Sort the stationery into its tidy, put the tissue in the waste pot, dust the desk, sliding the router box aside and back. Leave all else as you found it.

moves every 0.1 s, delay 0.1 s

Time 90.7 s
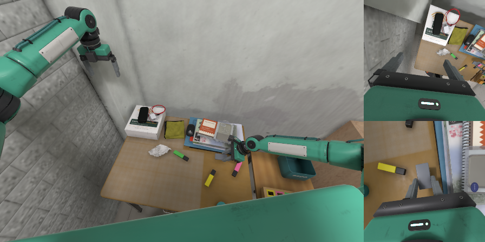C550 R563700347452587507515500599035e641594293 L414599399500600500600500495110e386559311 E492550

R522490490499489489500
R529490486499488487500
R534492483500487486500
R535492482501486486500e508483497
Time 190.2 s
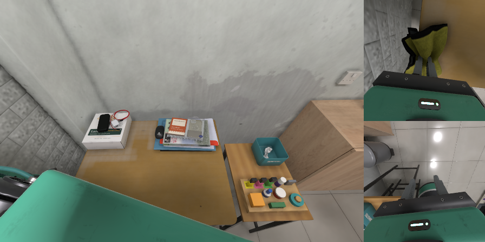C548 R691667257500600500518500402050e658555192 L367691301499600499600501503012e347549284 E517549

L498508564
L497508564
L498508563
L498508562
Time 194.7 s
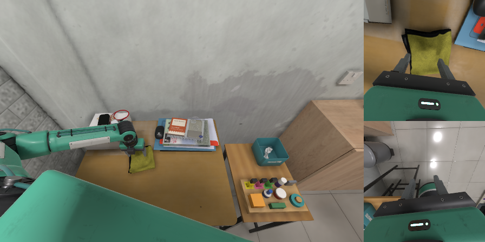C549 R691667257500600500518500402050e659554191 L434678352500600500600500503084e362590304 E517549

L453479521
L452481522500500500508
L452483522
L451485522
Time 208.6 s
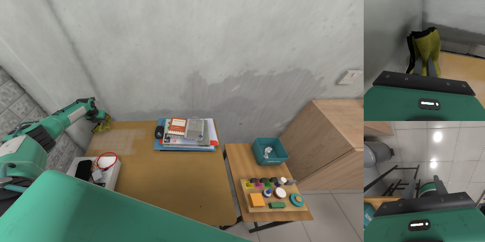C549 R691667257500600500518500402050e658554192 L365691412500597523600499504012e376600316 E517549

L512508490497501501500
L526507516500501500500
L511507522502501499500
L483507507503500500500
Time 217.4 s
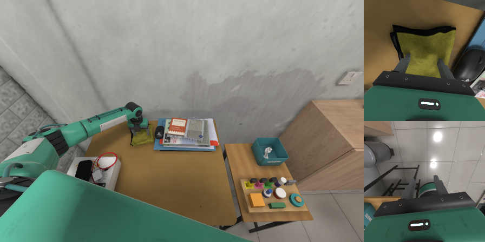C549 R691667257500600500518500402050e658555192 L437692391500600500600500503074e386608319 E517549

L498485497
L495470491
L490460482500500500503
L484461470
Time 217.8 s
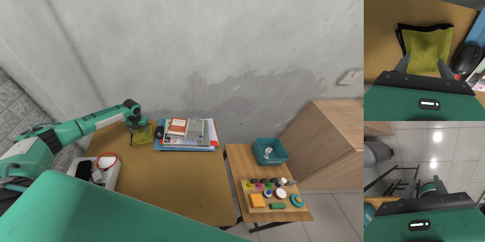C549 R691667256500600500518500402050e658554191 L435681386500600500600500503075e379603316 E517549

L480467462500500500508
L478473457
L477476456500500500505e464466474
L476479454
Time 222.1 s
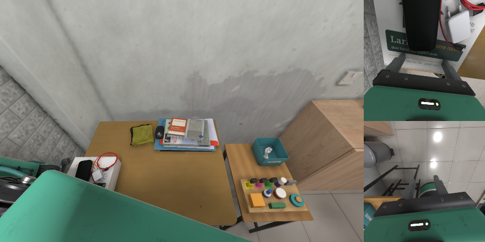C548 R691668257500600500518500402050e658555192 L391674295500600500600500504099e347540280 E517549

L498511530
L497511540
L496511547
L496510551
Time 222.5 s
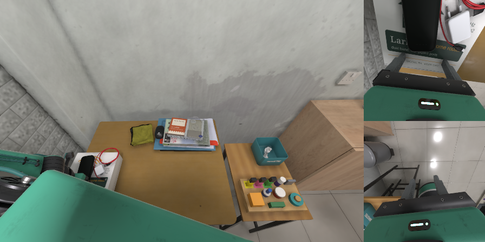C548 R691668258500600500518500402050e658555193 L391674306500600499600500504100e346544282 E517549

L495510553
L495510552
L496510551
L497510551501499501500
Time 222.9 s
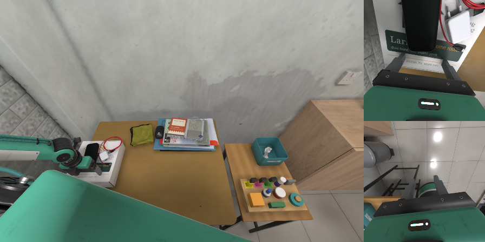C548 R691667258500600500518500402050e658555193 L390674325500600499600500503100e346551285 E517549

L496510550
L496510550
L496510550
L496510550
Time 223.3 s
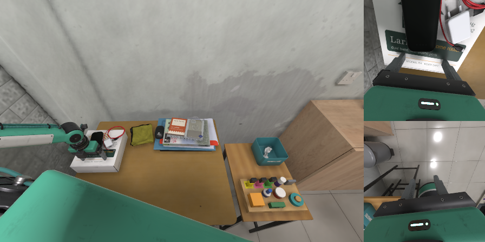C548 R691667258500600500518500402050e658555193 L389675345501600498600499504100e348562289 E517549

L496510549
L496510547
L497510544501499501500
L497510540
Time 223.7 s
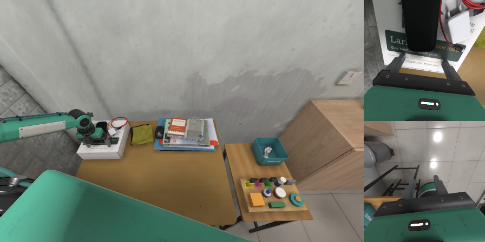C548 R691667257500600500518500402050e658555193 L388675364501600499600499504100e352574296 E517549

L498510531e512519516
L498510521
L498510512
hold
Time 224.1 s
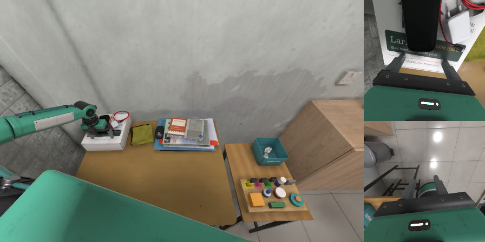C548 R691667257500600500518500402050e658555192 L388675375501600499600499504100e355578300 E517549

hold
L498500502
L498489500
L501473494500499501500
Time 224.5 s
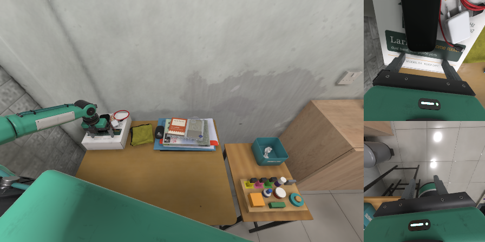C549 R691667257500600500518500402050e659555191 L389673374500600499600500504100e355577298 E517549

L505460482498500500500
L510459469497500500500
L514465461496500500500
L516469457495500500500
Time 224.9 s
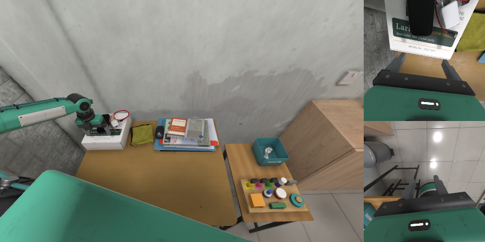C549 R691667257500600500518500402050e659554192 L393658363500600495600500504100e351566292 E517549

L516470457494501499500
L516470456494501499500
L516471456495500499500
L516471455495500499500
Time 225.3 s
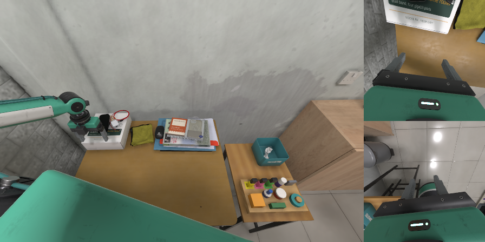C549 R691667257500600500518500402050e659554191 L400644343500599488600500504100e347554285 E517549

L516471455494500499500
L517472455494500499500
L516473456494500500500
L514476459495501500500
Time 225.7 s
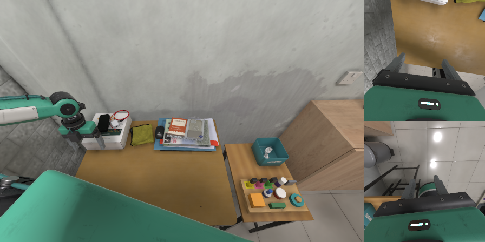C549 R691667257500600500518500402050e659554191 L406634327500598481600501504100e346543277 E517549

L512480466496501499500e499488486
L509485475496500499500
L506490484
L503494490
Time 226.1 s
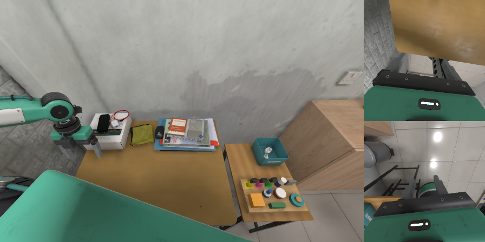C549 R691667257500600500518500402050e659555192 L411627316501597476600500503100e346539273 E517549

L501497494499500500500
L500498496
L500499497
hold
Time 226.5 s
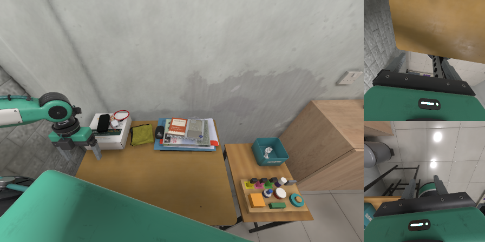C549 R691667257500600500518500402050e659555192 L411626315500597475600500503100e346538272 E517549

hold
hold
hold
hold
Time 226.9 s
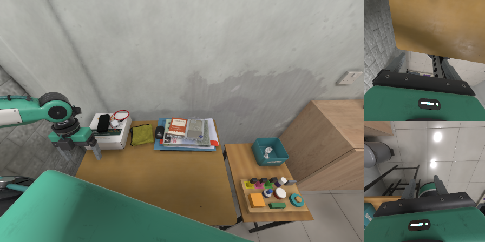C549 R691667257500600500518500402050e659555192 L411626315500597475600500503100e346538272 E517549

hold
hold
hold
hold
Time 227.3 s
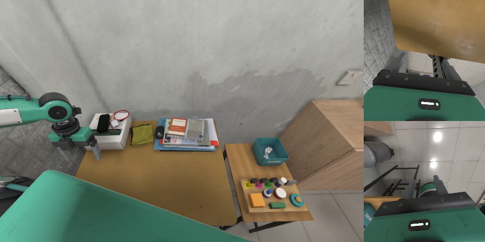C549 R691667257500600500518500402050e659555192 L411626315500597475600500503100e346538272 E517549

done
